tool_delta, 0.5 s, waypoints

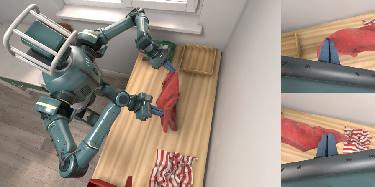R -13 703 234, 71 70 -8, 7 -18 -98, 3. L 61 706 459, 62 71 -33, -63 20 -75, 2. Base. Camera 1045, -13 89 43, 99 14 0

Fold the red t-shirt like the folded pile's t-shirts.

R577536487489513505499 L580465488511513495498 B500500500
